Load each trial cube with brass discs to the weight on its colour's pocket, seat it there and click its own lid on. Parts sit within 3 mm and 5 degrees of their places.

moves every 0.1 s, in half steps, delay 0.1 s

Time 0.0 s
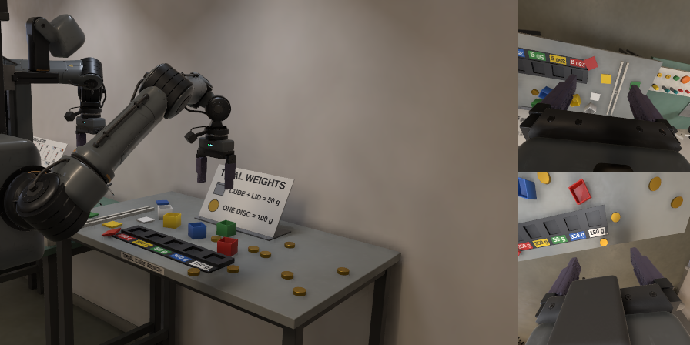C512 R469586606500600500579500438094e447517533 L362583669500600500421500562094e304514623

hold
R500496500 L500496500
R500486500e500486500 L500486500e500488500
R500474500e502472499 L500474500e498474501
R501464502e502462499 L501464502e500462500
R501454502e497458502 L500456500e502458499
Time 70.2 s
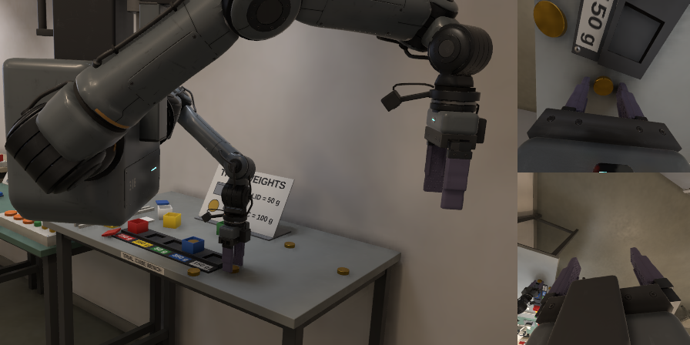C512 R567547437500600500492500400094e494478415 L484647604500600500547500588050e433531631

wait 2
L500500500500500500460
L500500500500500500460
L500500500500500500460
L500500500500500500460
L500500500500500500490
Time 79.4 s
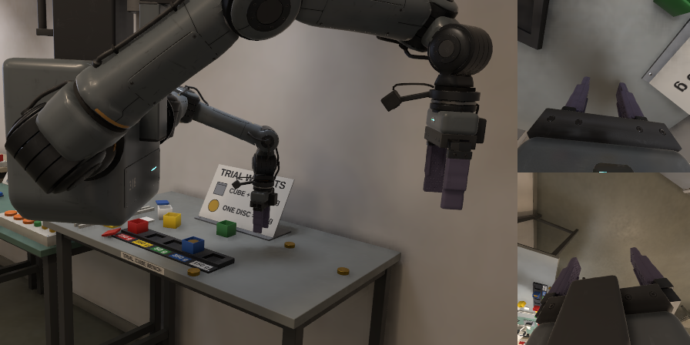C512 R567547437500600500492500400094e494478415 L507631648500600500536500593050e442532631

L593500441
L590500441
L590500441500498500500
L593500441e587506470
L593502441500498500500
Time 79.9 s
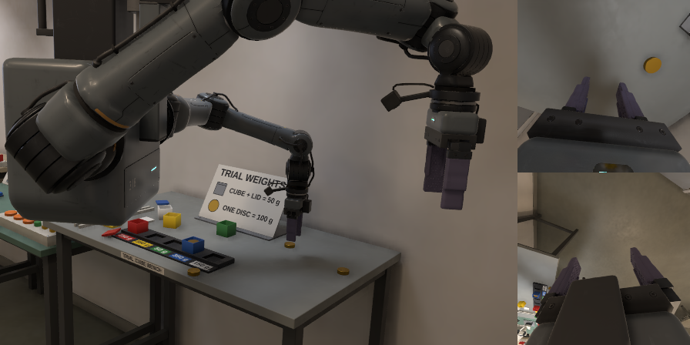C512 R567547437500600500492500400094e494478415 L532631631500600500533500594050e464536627

L594500443
L590504441500498500500
L582506447
L571510455
L552514466500498497500
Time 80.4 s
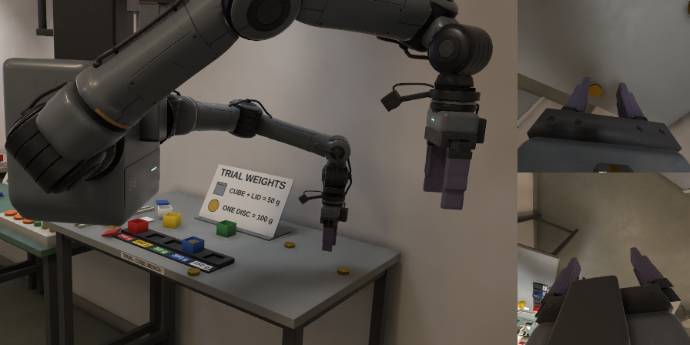C512 R567547437500600500492500400094e494478415 L557632615499600500532500595050e489539614

L535516477
L519516489500500500500
L509512496
L503506500
L500502500
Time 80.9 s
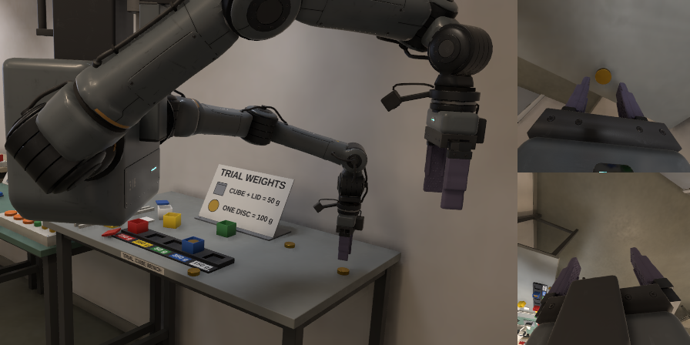C512 R567547437500600500492500400094e494478415 L566636609500600500531500595050e498542606

hold
hold
hold
hold
L500520500
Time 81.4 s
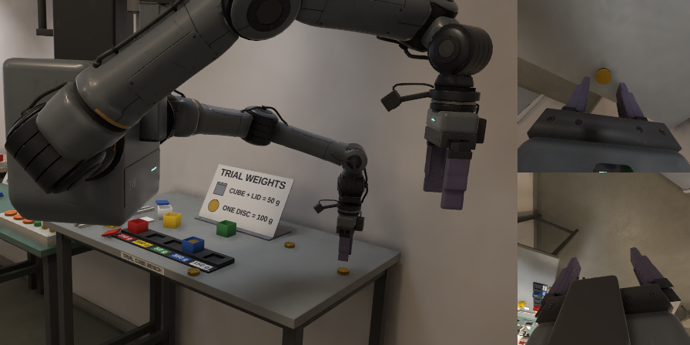C512 R567547437500600500492500400094e494478415 L566636609500600500531500595050e498542606

L499540498
L498546497
L500538500
L500528500
L500516500
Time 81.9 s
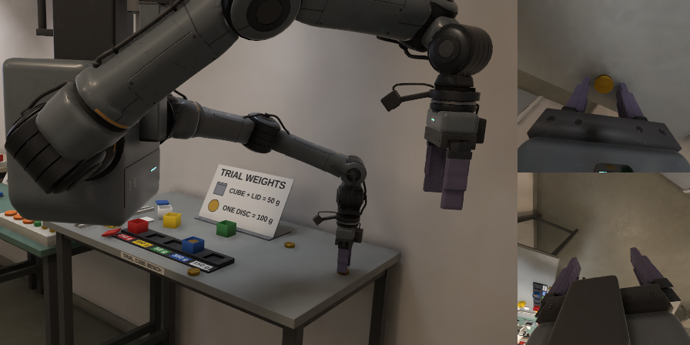C512 R567547437500600500492500400094e494478415 L566646609500600500531500595050e499547603

hold
hold
L500500500500500500460
L500500500500500500460
L500500500500500500460
hold
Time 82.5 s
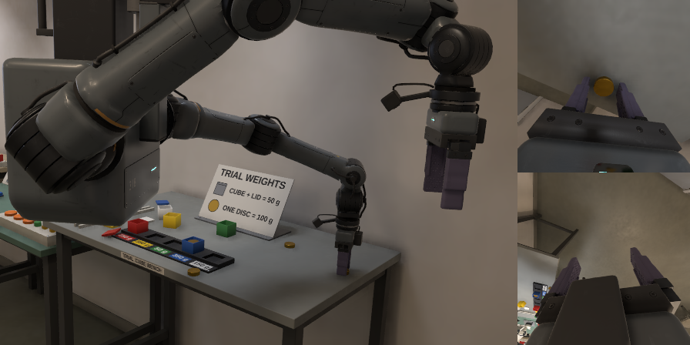C512 R567547437500600500492500400094e494478415 L566647609500600500531500595046e499548603

L502500499500500500462
hold
hold
L500500500
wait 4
L498480501e499482508
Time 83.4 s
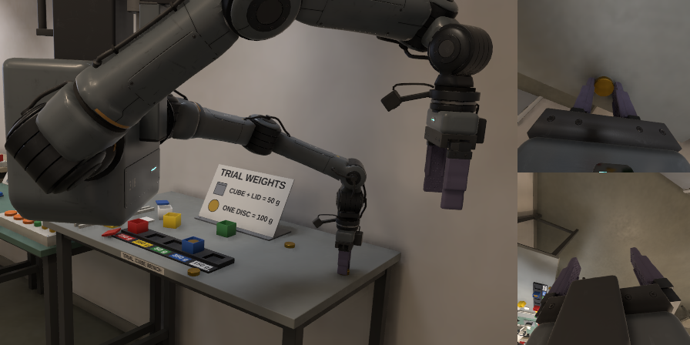C512 R567547437500600500492500400094e494478415 L566647609500600500531500595035e499548602

L495458504
L484438515
L463432525500498500500
L440442540
L422458550
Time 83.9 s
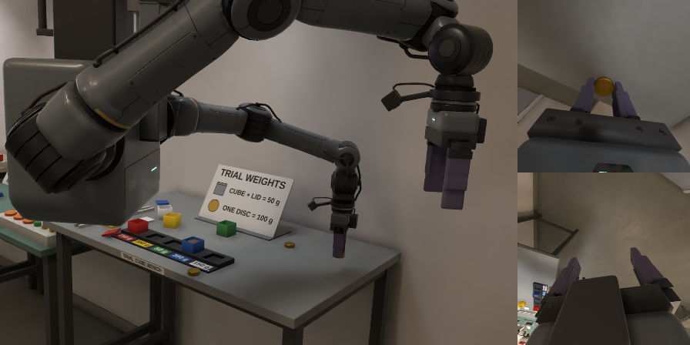C512 R567547437500600500492500400094e494478415 L560634613501600500531500595035e493540610

L413476554
L412488555498498501500
L410496557
L411500558
L411500558
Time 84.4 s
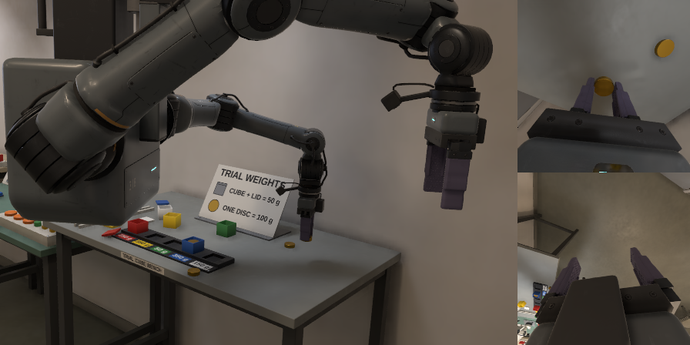C512 R567547437500600500492500400094e494478415 L536629628500600500530500595035e470536625

L411500558500498500500
L411500558
L410500557
L410498557501498502500
L413498557e431492504
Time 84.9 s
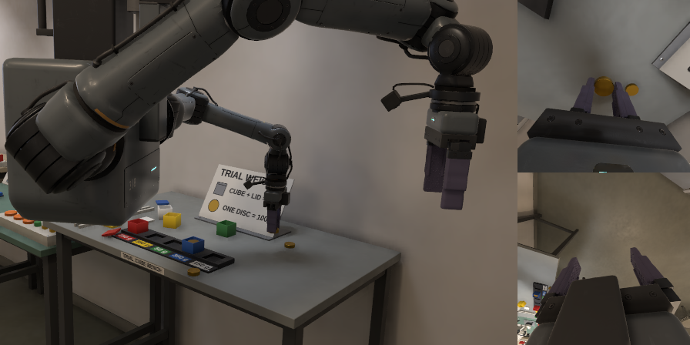C512 R567547437500600500492500400094e494478415 L511629644500600500529500596035e447533631

Re501504504 L411500558e430494500
L411500558e436492498
L411500558500498500500e440490497
L411500558
L411500558
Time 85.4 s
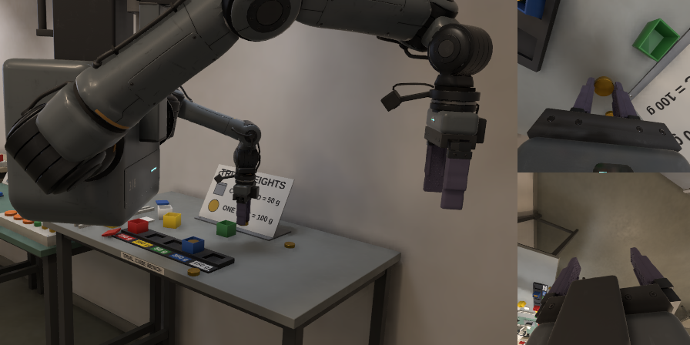C512 R567547437500600500492500400094e494478415 L487629661500600500527500596035e429530631

L410500557500498500500
L410498557
L411498558e467498492
L411500558e475498493
L410500557500498500500e484496495
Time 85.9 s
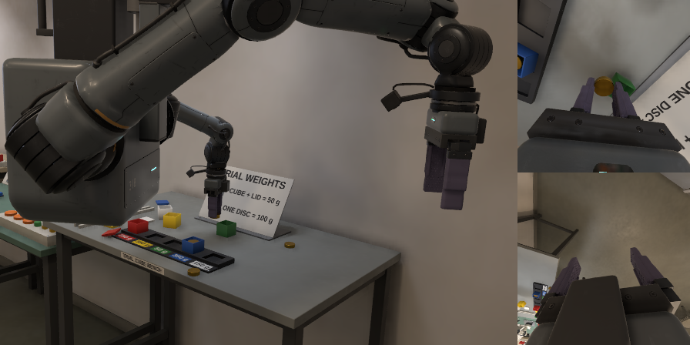C512 R567547437500600500492500400094e494478415 L462629677500600500527500596035e417528629

L411498558
L411498558
L411502558501498502500
L413506557
L422508550
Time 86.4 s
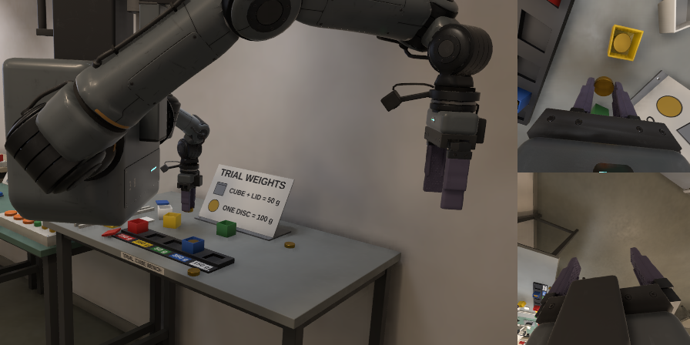C512 R567547437500600500492500400094e494478415 L438629693500600500525500597035e416527629

L435512543
L457514529
L476512518
L487512510
L495510504
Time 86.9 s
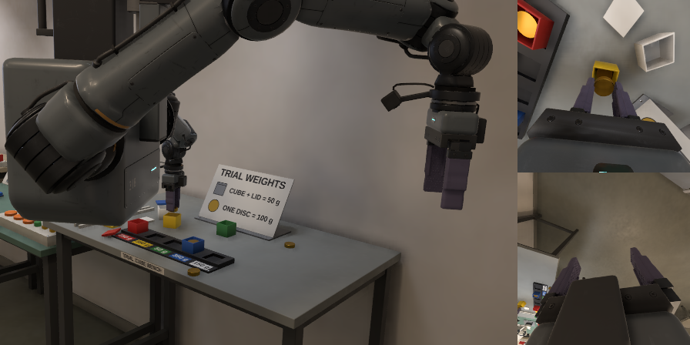C512 R567547437500600500492500400094e494478415 L424633702500600500525500597035e423533630

hold
hold
hold
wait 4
L500508500
L503516500
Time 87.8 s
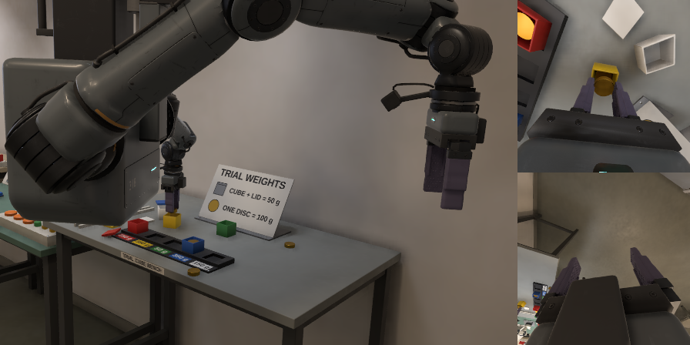C512 R567547437500600500492500400094e494478415 L424634702500600500525500597035e423533630

L503516500
L500512500500498500515
L498508501
hold
hold
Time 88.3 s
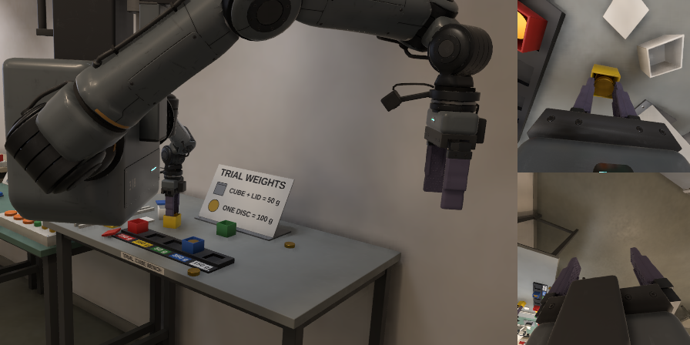C512 R567547437500600500492500400094e494478415 L424638702500600500524500597035e424536630

L500500500
hold
hold
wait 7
L502488499
L509476496
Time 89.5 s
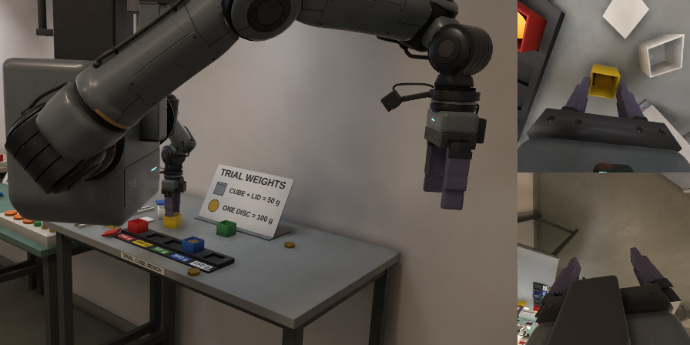C512 R567547437500600500492500400094e494478415 L424638702500600500524500597050e424536630

L533474488
L561480478500502500500
L582486469
L593492464500502500500
L594496463e504500499
